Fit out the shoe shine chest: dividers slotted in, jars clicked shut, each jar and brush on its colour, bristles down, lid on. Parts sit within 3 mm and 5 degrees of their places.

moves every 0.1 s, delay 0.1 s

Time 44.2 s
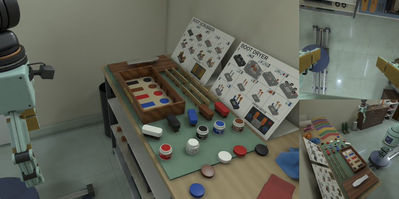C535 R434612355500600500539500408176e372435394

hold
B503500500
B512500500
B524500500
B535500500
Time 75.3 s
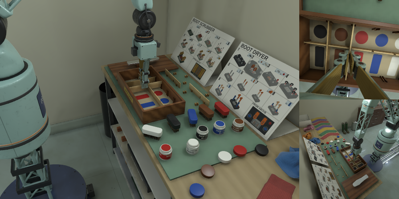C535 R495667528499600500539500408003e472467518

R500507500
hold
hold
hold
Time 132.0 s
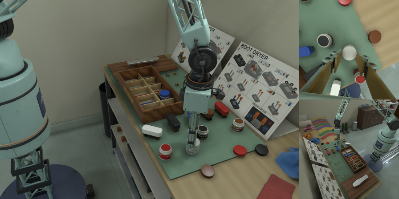C535 R543664425500600500475500403049e487477438

R500509500
hold
hold
R499496500
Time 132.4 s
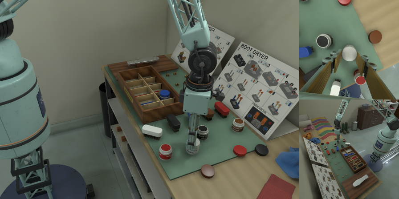C535 R543666425500600500475500403048e487478438

R499484502
R497469511500501500500
R495461523500502500500
R491466535500503501500
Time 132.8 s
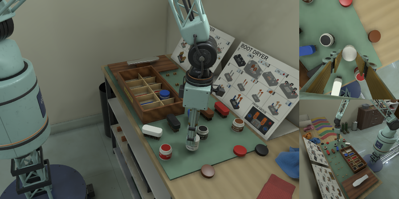C535 R542657429501600500474500403048e481469442

R489475544500503501500
R489484550500503501500
R487488551501502501500
R487491551501502501500
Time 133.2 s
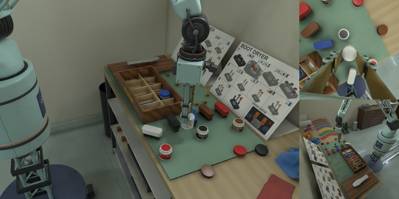C535 R537647448501600499469499405048e476460457

R487493552502503501500
R487495553502503501500
R488497552502502501500
R488498551501502501500
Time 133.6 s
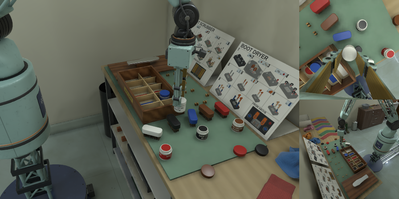C535 R531644470501600499466499406048e472456472

R489499547501503500500
R491500537
R493500525502501501500
R497500513
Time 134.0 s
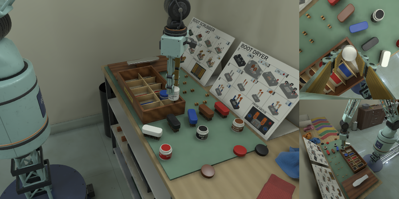C535 R527644489501600498463499407048e470455483

R499500504
R500500500
hold
R500501500
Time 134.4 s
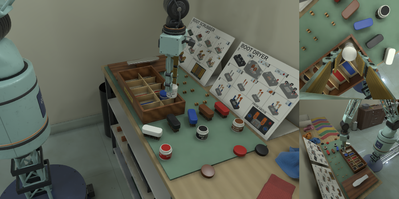C535 R526644491500600500462500407048e470455483

R500508500
R500517500
R501529500
R501536500
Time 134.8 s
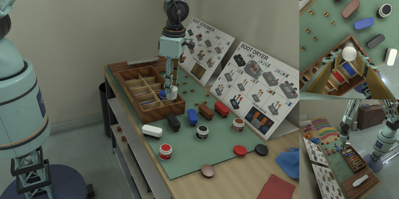C535 R526649491499600500462500407048e475460484

R501532500
R500522500
R499512500
R499508500
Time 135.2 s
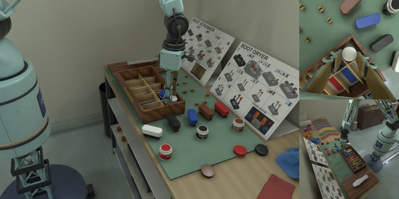C535 R526661491499600500462500407048e482468485

R499503500
hold
hold
R500500500500500500510
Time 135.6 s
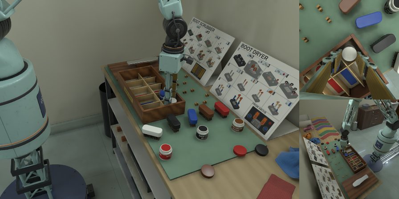C535 R526663491500600500462500407048e482469485

R500500500500500500507
hold
hold
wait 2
R500491500
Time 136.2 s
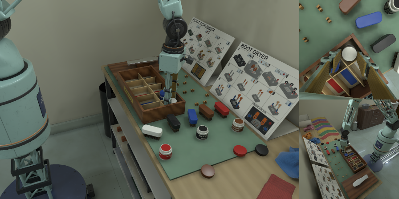C535 R526663491500600500462500407056e482469485

R501479500
R501465497501501500500
R502460491501503501500
R507471475502504501500
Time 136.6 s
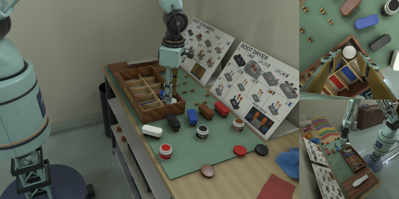C535 R527652490500600501461501408056e474459482

R513489459502504501500
R516500450502505502500
R515501450502505502500
R515500451502505501500
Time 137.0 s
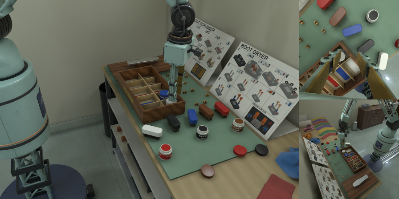C535 R532647473498600504455503411056e476460467

R516500451502506501500
R515500451501506501500
R515501450500505501500
R515501451501505501500
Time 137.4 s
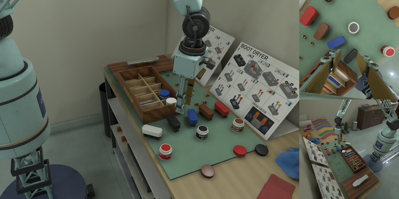C535 R539646451496600508448505415056e478464450

R515500451501505500500
R515501451500505500500
R515500451500505501500
R516500451501505501500
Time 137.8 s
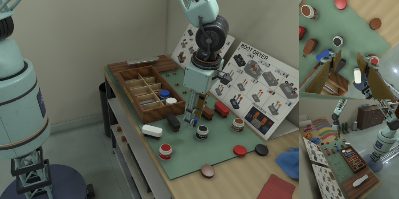C535 R545646430495599511441506419056e480470435

R515501451501505501500
R515502451501506501500
R514505453500506501500
R512518461500505500500
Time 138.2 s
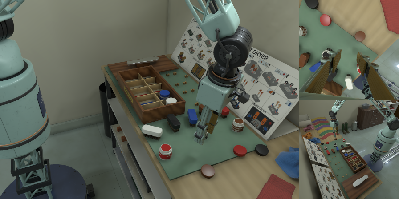C535 R552647408493599515434507425056e482478421

R508530473500504500500
R505532486500504500500
R502523495
R500512500499501499500
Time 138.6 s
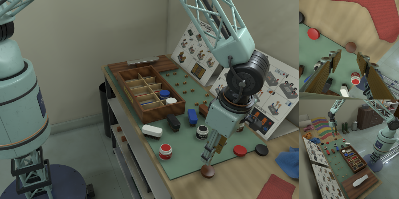C535 R555658398492598518430507429056e487490414

hold
hold
hold
hold
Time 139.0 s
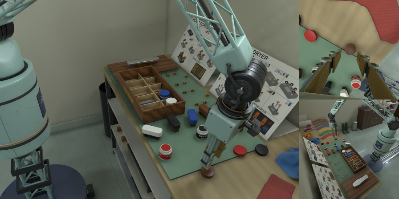C535 R555660398493598517430507429056e487490414

R500508501500500500509
R500516501
R500526500
R500530500
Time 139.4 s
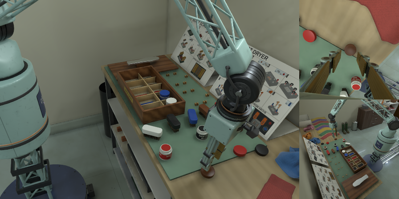C535 R555665398493598517430507429063e490494413

R500526500
R500518500
R500508500
hold
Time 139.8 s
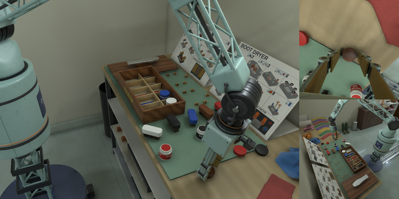C535 R555674398493598517430507429065e492500412

hold
hold
hold
R500500500500500500460
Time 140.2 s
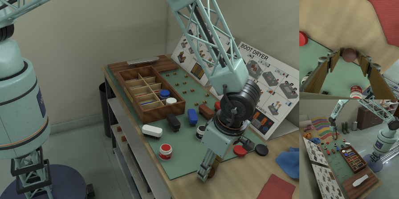C535 R555675398493598517430507429065e492500412

R500500500500500500460
R500500500500500500460
R500500500500500500460
R500500500500500500490
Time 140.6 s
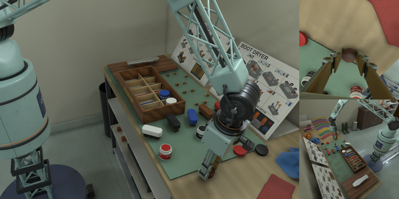C535 R555675398493598517430507429049e492500412

R500500500500500500490
R500500500500500500490
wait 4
R500490500500499500500
R502480502499497499500
R509471511499493498500
R517469521498489498500
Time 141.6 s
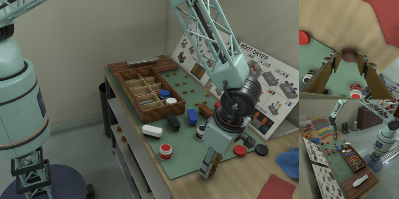C535 R556669399494599516432508427049e490494415

R524473530498487499500
R529480535498487498500
R531488537498487497500
R532491538498486497500
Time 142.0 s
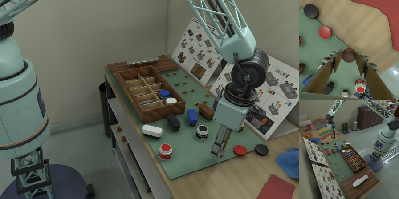C535 R567658412494599512448507415049e493491428

R533493538498486497500
R533496539498487497500
R532497539498487496500
R532498539498486496500
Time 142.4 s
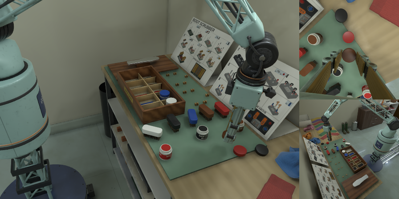C535 R581656429495600507467505406049e498494442

R533499539498486497500
R533500539498487497500
R532500538498487497500
R529500535498488497500
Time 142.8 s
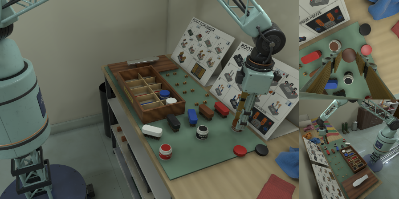C535 R595655446497600502487502401049e503502455

R523501527498490497500
R515500518499494498500
R507500509501497498500
hold
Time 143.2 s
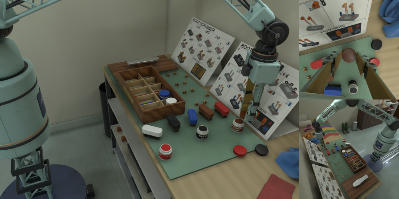C535 R604655457499600499500499400049e506506462

hold
hold
R492502500
R484506500
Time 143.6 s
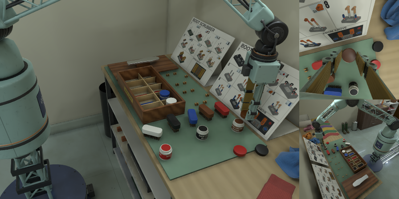C535 R604655457500600500501500400049e505505461

R484513500
R489520500
R495521500
R499516500
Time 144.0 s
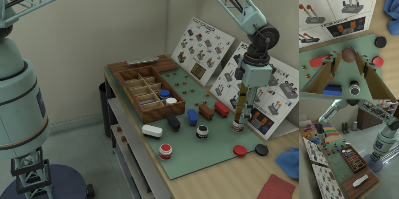C535 R598662457500600500501500400049e505505461

R500511500
R500510500
R500509500
R500509500
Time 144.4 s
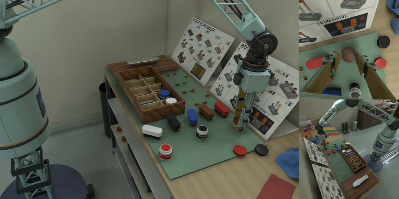C535 R598665457500600500501500400049e506507461

hold
hold
R499496500
R498485501
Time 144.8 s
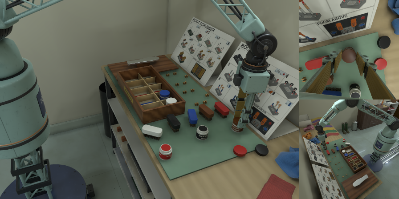C535 R598665457500600500501500400049e506506461

R492468508
R484460516500499500500
R473465525499498501500
R467475531
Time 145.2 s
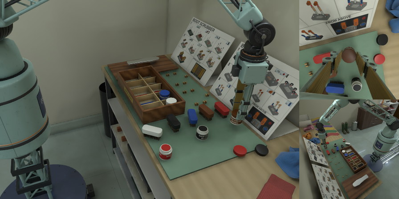C535 R593652462502600500502500400049e499491465

R463483535500499502500
R462487536500498502500
R462491536501498502500
R461494536
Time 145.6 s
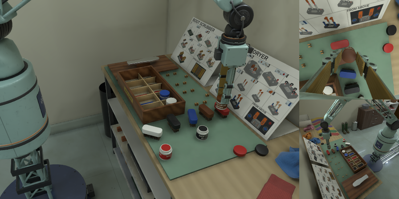C535 R577645477502600499504499400049e489477475

R461495536501499503500
R461496537500498502500
R461498537500498502500
R461499537501498502500
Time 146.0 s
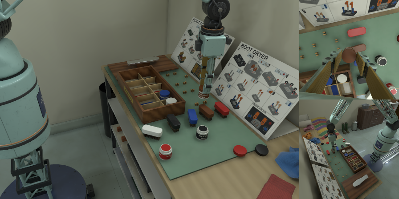C535 R560643493502600499506499400049e482468485

R461499536
R461499536501499502500
R461500537501498502500
R461500537
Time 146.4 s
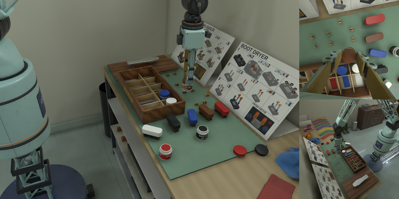C535 R542643509502600500508499400049e474461496

R461500537501498502500
R461500537
R461500537501499502500
R461500537501498502500
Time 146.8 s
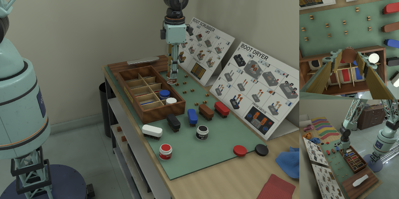C535 R525643525501600500511500401049e466457507

R463500536
R465500534501499502500
R472500526501499502500
R481500518
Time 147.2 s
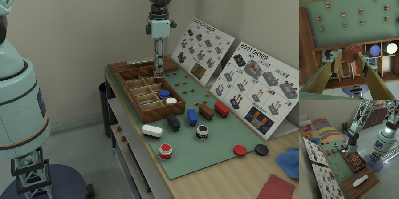C535 R509643540501600500513499401049e459454517

R491500509
R498500503
hold
hold
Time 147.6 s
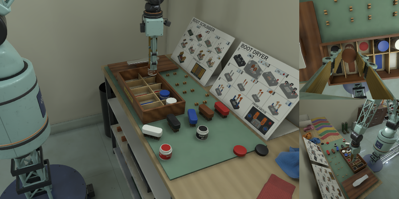C535 R506643543500600500513500401049e458454518

R500500500
R500504500
R501512500
R501522500
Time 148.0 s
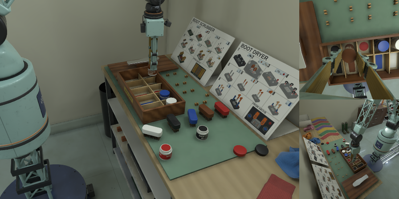C535 R506644543500600501513501401049e459455519

R501532499
R500535500
R500529500500499499500
R500518500
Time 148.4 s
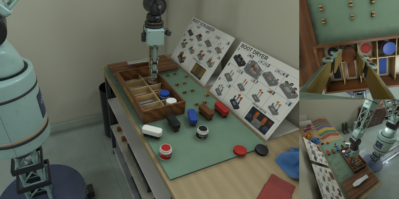C535 R506658543499600500513500401049e468465523

R500511500
R500506500
R500502500
hold
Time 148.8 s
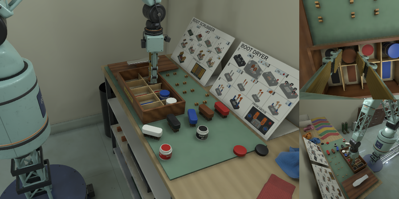C535 R506663543500600500514500401049e469468524

R500500500
hold
R500500500500500500510
R500500500500500500506
hold
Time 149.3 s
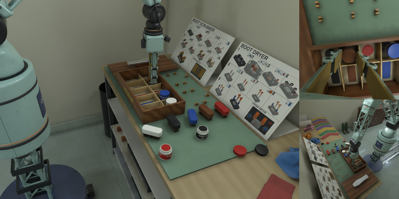C535 R506663543500600500514500401052e469467524

hold
hold
hold
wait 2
R500489500
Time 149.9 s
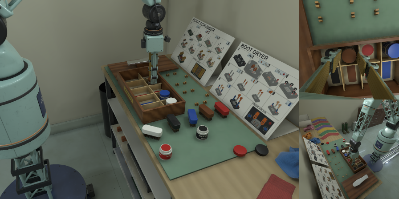C535 R506663543500600500514500401055e469467524

R501478499500501500500
R506468492501503501500
R515467483501504501500
R525478471501506501500
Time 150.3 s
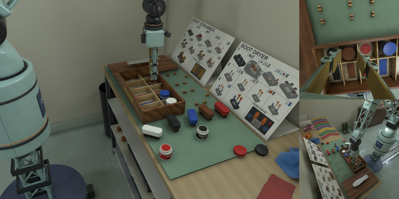C535 R508652541500600501511501401055e464459517

R532492464502507501500
R537501460502508502500
R536500458501508502500
R536500459501507500500
